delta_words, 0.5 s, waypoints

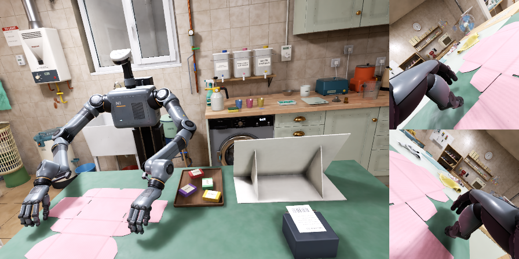R -687 579 693, 2 93 -38, 8 -38 -92, 44, tips 17 17 124, 26 77 125, 6 77 124, -15 77 121. L -259 579 618, -15 93 -33, 40 37 84, 44, tips 17 -17 124, 26 -77 125, 6 -77 125, -15 -77 121. Base. Camera 614, -4 35 94, 99 10 0

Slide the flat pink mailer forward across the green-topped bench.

R right 1 down 10 away 3 cw 1 open 1t500500500i500500500m500500500r500500500 L right 2 down 13 away 2 ccw 1 open 1t500501501i500500500m500501500r500500500 B500500500
